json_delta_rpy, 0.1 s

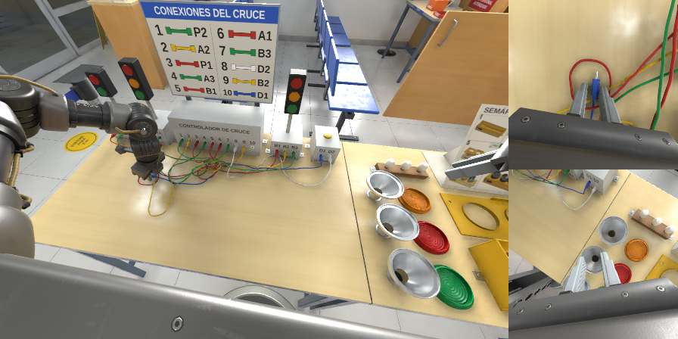R 441 -374 298, 30 30 -91, 71 -71 0, 26. L 501 479 18, 8 36 -93, 98 -21 0, 21. Base. Camera 125 12 611, 62 10 -78, 16 -99 0

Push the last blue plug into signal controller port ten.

{"left": {"position": {"x": 0.7, "y": 2.5, "z": 0.3}}}
